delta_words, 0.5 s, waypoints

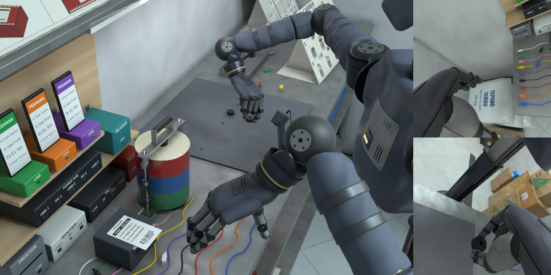R 150 826 1338, -4 99 -13, 71 -6 -70, 10, tips 15 30 124, 15 66 125, 7 45 63, -10 43 56, -22 42 51. L 49 598 598, 0 100 0, 100 0 9, 96, tips 15 12 123, 21 -106 124, 4 -106 125, -13 -107 122, -28 -104 102. Base. Camera 973, 1 56 83, 100 -2 0

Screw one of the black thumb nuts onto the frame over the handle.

R left 127 up 137 near 80 cw 8 close 10t501511497i502490498m500500500r500500500l501499501 L left 1 B500500500
